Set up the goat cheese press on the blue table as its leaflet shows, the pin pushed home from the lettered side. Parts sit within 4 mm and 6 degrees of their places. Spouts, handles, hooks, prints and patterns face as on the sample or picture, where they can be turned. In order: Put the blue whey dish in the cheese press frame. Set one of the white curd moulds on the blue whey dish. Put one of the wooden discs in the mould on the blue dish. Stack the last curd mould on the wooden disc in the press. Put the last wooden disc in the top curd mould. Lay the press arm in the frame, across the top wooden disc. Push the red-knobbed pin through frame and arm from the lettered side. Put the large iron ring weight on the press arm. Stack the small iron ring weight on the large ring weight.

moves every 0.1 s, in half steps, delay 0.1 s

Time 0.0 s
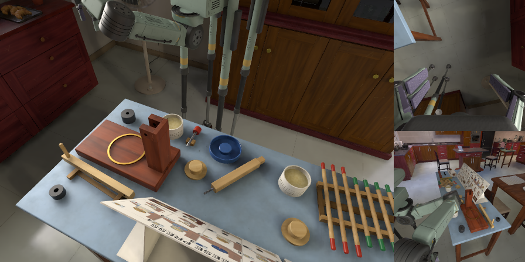C548 R386618512500600500425500566120e437584442

hold
B500502502
B498508508
B496515516
B494523523
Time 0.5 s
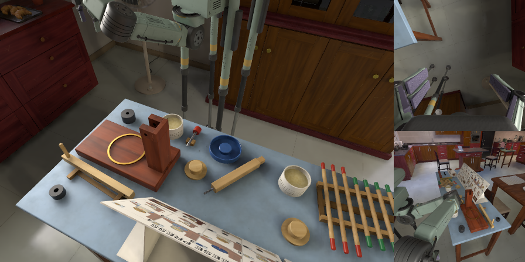C548 R388618509500600500424500565120e439584441

B493529529
B492534534
B491537538
B490539540
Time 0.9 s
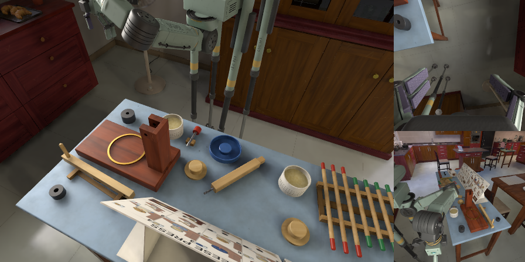C548 R404618490500600500418500558120e459584428

B489540542
B490539540
B491536537
B492531532
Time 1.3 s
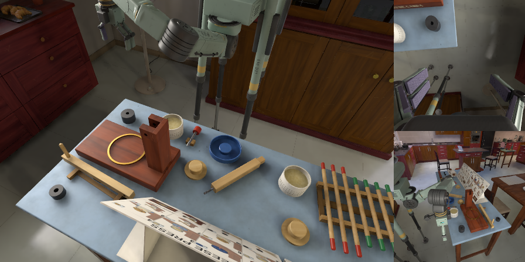C548 R427618468500600500412500548120e489584413

B493525526
B495518519
B498511512
hold
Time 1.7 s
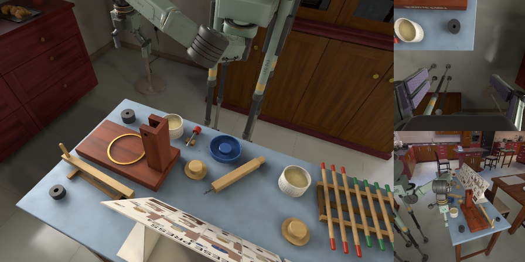C548 R442618456500600500409500541120e510584405

hold
hold
hold
hold
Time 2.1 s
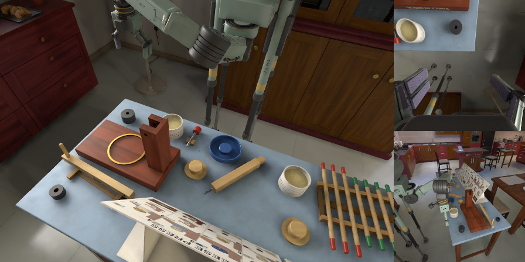C548 R442618456500600500409500541120e512584405

hold
hold
E488500
E462500
E431500
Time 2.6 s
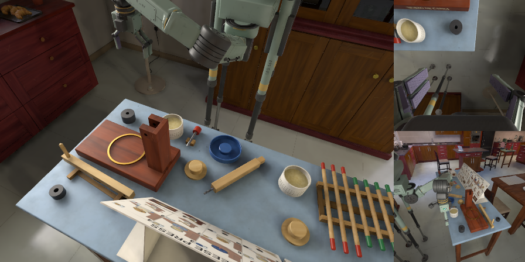C548 R442618456500600500409500541120e512584405

E411500
E412500
E435500
hold
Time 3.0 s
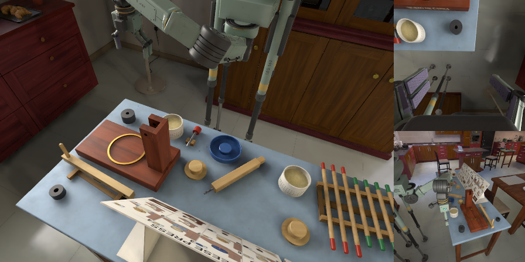C548 R442618456500600500409500541120e512584404

hold
hold
hold
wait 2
R508504493500500500460
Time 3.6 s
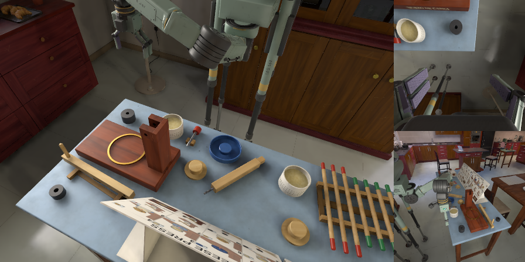C548 R442618456500600500409500541120e512584404

R521508485500500500460
R540516472500500500460
R554522459500500500460
R570528448500502500460
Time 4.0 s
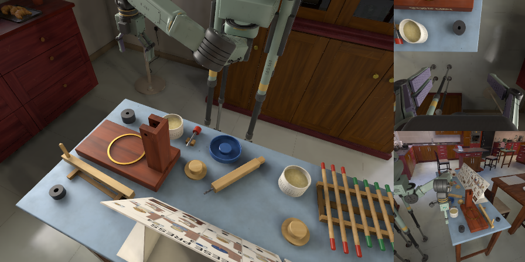C548 R447620453500600500409500541109e516585402

R580530441500502500467
R586532437e613512475
R586534437e620508483
R587534436e625508492
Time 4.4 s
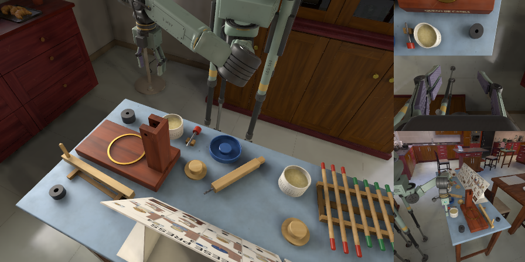C548 R462626441499600500409499542073e536591394

R585534435501502498500e621510501
R585534435e619516508
R586534437e621510520
R587534436e618518525
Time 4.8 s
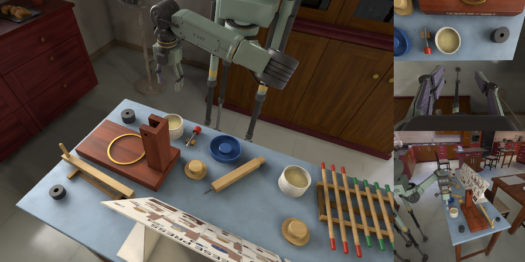C548 R481634427499600500409499542068e562594394

R587532436e613514535
R584532438500502500500e605512544
R584534437e600518547
R587534436e594508557
